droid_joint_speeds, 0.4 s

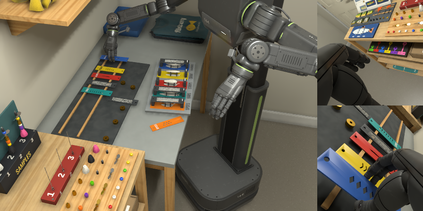R joints 0 50 5 59 93 -69 -86, 397 -512 875, 0 3 -100, 69 72 3, 34, tips 13 16 104, 20 62 105, 5 62 105, -9 36 47, -18 35 43. L joints 117 104 -102 136 -109 77 -137, 382 388 1207, 0 0 -100, -99 -17 0, 81, tips 13 10 103, 18 -89 104, 3 -90 105, -11 -90 102, -24 -88 86. Torso joints 874. Base. Camera 958 1016 1963, -35 -65 -67, -87 49 -2

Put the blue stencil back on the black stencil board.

[0.16, -0.08, -0.09, -0.27, -0.02, 0.01, -0.17, 0.77, 0.000, 0.000, 0.000, 0.000, 0.000, 0.000, 0.000, 0.000, 0.000, 0.000, 0.000, 0.000, 0.000, 0.000, 0.000, 0.00, 0.00, 0.00, 0.00, 0.00, 0.00, 0.00, 0.00, 0.000, 0.000, 0.000, 0.000, 0.000, 0.000, 0.000, 0.000, 0.000, 0.000, 0.000, 0.000, 0.000, 0.000, 0.000, 0.000, 0.000, 0.000, 0.000]
